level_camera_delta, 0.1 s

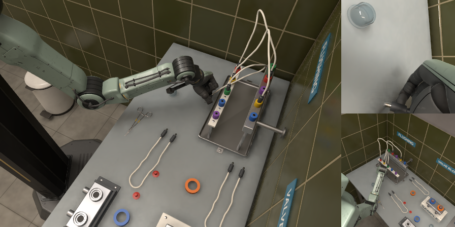R 172 866 643, 55 77 -33, 14 31 94, 0, tips 21 41 127, 25 67 130, 8 53 79, -13 50 71. Base. Camera 1770, 0 83 55, 100 0 0

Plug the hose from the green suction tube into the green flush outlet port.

R501480502t505527484i506475481m500501497r500500498 B500500500
